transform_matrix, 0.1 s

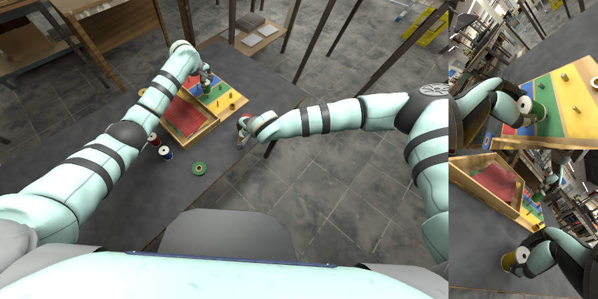R 476 -45 44, 1 0 -100, 92 39 0, 29, tips 13 17 105, 17 58 105, 3 59 105. L 685 113 95, 0 0 -100, -98 22 0, 29, tips 13 -18 105, 17 -59 105, 4 -59 105. Base. Camera 143 4 582, 44 3 -90, 5 -100 -1
right matrix: -0.394 0.919 0.007 0.476 0.919 0.394 -0.005 -0.045 -0.007 0.005 -1.000 0.044; gripper: 0.029; thumb: 0.013 0.017 0.105; index: 0.017 0.058 0.105; middle: 0.003 0.059 0.105
left matrix: -0.221 -0.975 0.001 0.685 -0.975 0.221 0.000 0.113 0.000 -0.001 -1.000 0.095; gripper: 0.029; thumb: 0.013 -0.018 0.105; index: 0.017 -0.059 0.105; middle: 0.004 -0.059 0.105
base: 0.000 0.000 0.000

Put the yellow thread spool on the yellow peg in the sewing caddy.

right matrix: -0.394 0.919 0.007 0.476 0.919 0.394 -0.005 -0.045 -0.008 0.005 -1.000 0.044; gripper: 0.014; thumb: 0.014 0.034 0.101; index: 0.017 0.047 0.102; middle: 0.003 0.053 0.103
left matrix: -0.221 -0.975 0.001 0.685 -0.975 0.221 0.000 0.113 -0.001 -0.001 -1.000 0.090; gripper: 0.014; thumb: 0.014 -0.034 0.101; index: 0.017 -0.049 0.103; middle: 0.004 -0.055 0.104
